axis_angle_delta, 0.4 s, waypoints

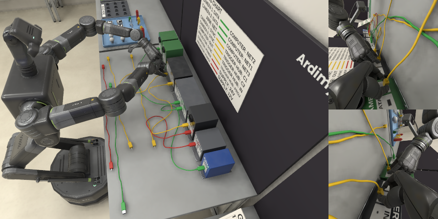R 674 125 930, 70 0 -72, 0 100 0, 2, tips 16 35 124, 16 61 125, 7 45 63, -10 42 56, -22 42 51. L 677 236 931, 69 1 -72, -2 100 0, 3, tips 16 -34 124, 16 -59 125, 7 -45 63, -10 -43 56, -22 -42 51. Base. Camera 443 -815 1777, 15 61 -78, 97 -23 0

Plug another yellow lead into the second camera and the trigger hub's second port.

right position: 0.6 -0.2 0.0; rotation: -0.06 0.05 1.00 1.0; gripper: 0.0; thumb: 0.3 3.3 -1.6; index: 0.6 -3.3 -1.7; middle: 0.0 0.0 0.0; ring: 0.0 0.0 0.0; little: 0.0 0.0 0.0
left position: 0.6 0.0 -0.1; rotation: -0.04 0.04 1.00 1.5; gripper: 0.0; thumb: 0.4 -3.4 -1.6; index: 0.7 3.2 -1.7; middle: 0.0 0.0 0.1; ring: 0.0 0.1 0.1; little: 0.0 0.0 0.0
base: 0.0 0.0 0.0
